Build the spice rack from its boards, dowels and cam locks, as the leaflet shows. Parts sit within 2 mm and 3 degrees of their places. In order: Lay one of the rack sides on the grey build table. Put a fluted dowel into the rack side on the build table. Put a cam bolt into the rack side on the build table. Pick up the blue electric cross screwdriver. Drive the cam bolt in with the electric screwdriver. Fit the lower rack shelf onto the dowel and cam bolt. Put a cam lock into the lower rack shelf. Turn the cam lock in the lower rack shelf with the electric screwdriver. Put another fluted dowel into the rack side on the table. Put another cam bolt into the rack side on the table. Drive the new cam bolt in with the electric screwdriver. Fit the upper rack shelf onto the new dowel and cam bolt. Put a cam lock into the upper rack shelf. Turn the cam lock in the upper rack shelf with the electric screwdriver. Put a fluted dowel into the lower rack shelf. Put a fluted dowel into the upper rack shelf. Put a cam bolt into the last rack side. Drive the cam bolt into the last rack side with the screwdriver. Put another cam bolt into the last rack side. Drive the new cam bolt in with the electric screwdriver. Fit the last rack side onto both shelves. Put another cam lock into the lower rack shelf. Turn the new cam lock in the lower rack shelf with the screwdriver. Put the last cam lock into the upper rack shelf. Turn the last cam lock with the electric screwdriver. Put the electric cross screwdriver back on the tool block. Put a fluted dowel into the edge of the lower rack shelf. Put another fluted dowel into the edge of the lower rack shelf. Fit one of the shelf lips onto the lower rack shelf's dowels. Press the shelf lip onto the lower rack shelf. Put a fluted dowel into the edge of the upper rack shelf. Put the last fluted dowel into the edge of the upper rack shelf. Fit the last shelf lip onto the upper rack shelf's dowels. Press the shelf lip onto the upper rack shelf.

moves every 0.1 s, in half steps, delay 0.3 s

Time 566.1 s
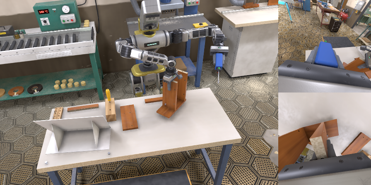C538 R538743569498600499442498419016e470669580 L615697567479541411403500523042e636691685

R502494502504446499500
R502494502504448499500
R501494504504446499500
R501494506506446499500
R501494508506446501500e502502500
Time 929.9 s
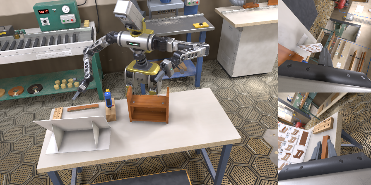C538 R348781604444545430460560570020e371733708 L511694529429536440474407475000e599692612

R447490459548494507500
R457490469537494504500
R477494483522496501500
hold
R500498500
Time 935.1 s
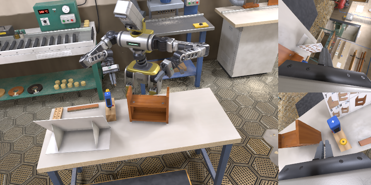C538 R439733582514582445403522508006e380723647 L511694530429536440474407475000e599693612

R603528487479490516500
R587518475476494518500e577500458
R563510469476496518500e565496469
R536504475482498513500
R514500488491500505500
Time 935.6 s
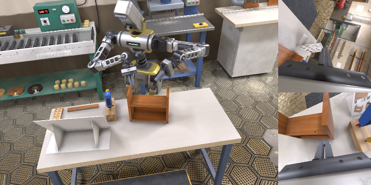C538 R474743585515578439401511490006e400726633 L511694529429536440474407475000e599692612

hold
hold
hold
hold
hold
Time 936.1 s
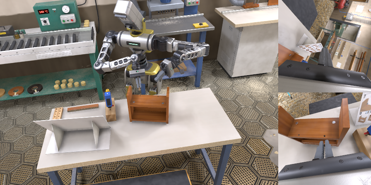C538 R484745580509571430401500488006e410725628 L510694530429536440474407475000e599692612

hold
R501502478
R506504458
R509504451
R508504454
R504504467
R501508481
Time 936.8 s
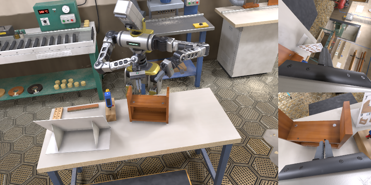C538 R484745576508571430401500488006e411724628 L511694530429536440474407475000e599692612

R500510493
R502508499
R500506500
R497504499
R499502498
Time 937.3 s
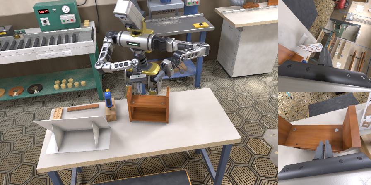C538 R485747568509571430401500488006e413723627 L511694530429536440474407475000e599692612

hold
R503500501
hold
R501502502
R499502503
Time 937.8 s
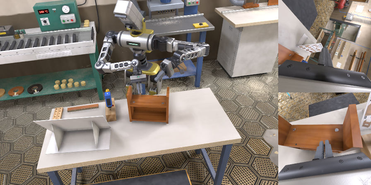C538 R485748568509571430401500488006e413724627 L511694530429536440474407475000e599692612

R498502501
R497502499
R499504498
R500506500
hold
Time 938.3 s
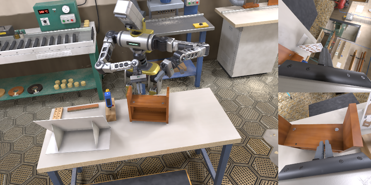C538 R485748568509571430401500488006e413724627 L511694530429536440474407475000e599692612

hold
hold
R500510500
R500516500
R500520500
R500522500
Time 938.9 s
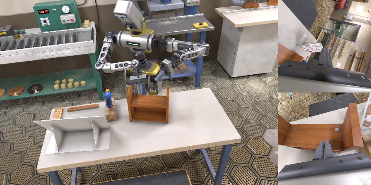C538 R485749568509571430401500488006e413724627 L511694530429536440474407475000e599692612

R500524500
R500524500
hold
R500520500505500501500
R500512500
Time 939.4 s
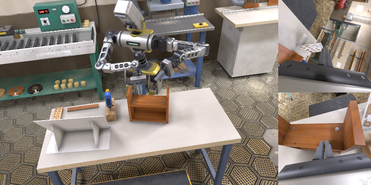C538 R485750568509569429401500488006e412725628 L510694530429536440474407475000e599692612

R500504500
R500502500
hold
hold
hold
R500502500500500500514
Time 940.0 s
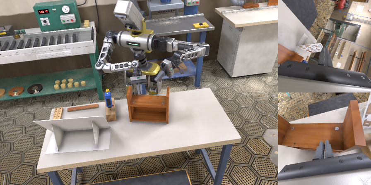C538 R485750568509571430401500488006e413725627 L511694529429536440474407475000e599692612

hold
hold
hold
R499496503
R498478517
R497460534
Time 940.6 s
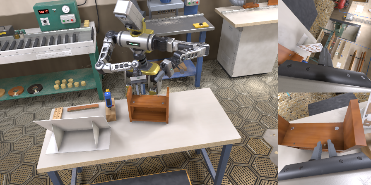C538 R485750568509571430401500488020e413725627 L511694530429536440474407475000e599692612

R495454544
R495458540
R497474523
R500492507
hold
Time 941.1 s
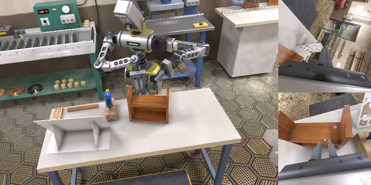C538 R484742576509571430401500488020e411723627 L510694530428536440474407475000e599692612

hold
B500500501
B500500510
B500500526
L503500501 B500500543
R503500501 L504500500 B500500555
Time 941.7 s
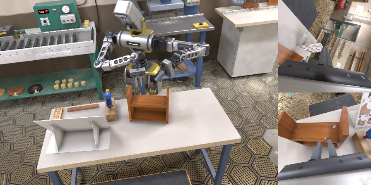C538 R484740577509571430401500488020e411722626 L511694530429536440474407475000e599692612

L503500501 B500500560
B500500558
B500500550
B500500537
B500500520
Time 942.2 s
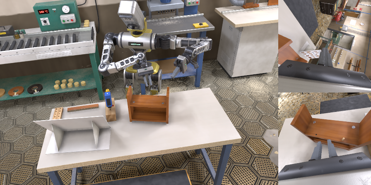C538 R502740578520571432404500471020e421722614 L536694536440536429479407471000e609692632

R498500499 L498500499
hold
L498500499
hold
hold
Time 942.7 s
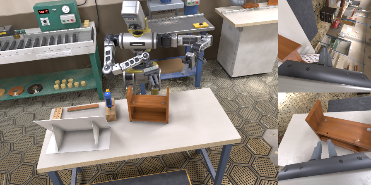C538 R513740581528571435408500461020e430722607 L552694542448536422482407469000e614692647

hold
R484484492501500498500
R463468484501500494500
R443460477502502491500
R425454471504504491500
R409454464504508493500
